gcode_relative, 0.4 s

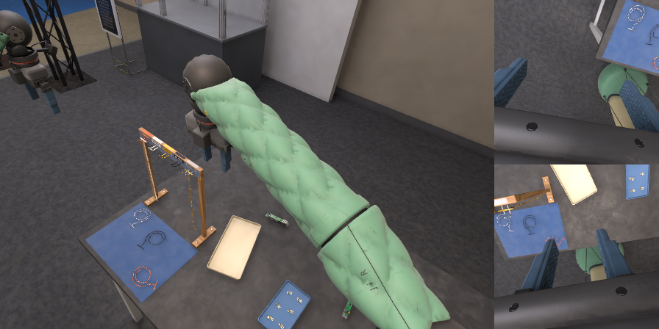R 706 80 505, 10 -1 -100, -1 -100 1, 46. L 606 676 462, 0 0 -100, 0 -100 0, 110. Camera 328 -248 962, 62 40 -68, 59 -80 7

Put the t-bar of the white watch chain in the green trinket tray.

T1 G91 G1 X6.6 Y90.7 Z-24.0 A0.1 B-5.5 C-1.0 S45.8
T2 G91 G1 X-0.1 Y-0.3 Z0.3
